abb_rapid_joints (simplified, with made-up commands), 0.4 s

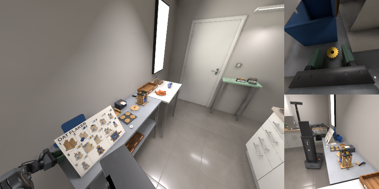R joints 70 79 54 -70 76 -50, 92 -601 27, -87 -27 -41, -30 96 1, 54. Torso joints 577. Base. Head -130 29. Camera -118 96 772, -56 -67 -49, -77 64 0
MoveAbsJ [70.4,78.9,54.1,-70.4,75.8,-49.6], v10, fine, tool0;
g_MoveTo 54.4;
Set_torso [577.3];
Set_base [0.0,0.0,0.0];
Set_head [-129.8,29.2];

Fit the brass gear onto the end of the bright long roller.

MoveAbsJ [72.1,80.2,52.6,-71.0,74.7,-49.8], v40, fine, tool0;
Set_base [0.1,0.0,0.0];
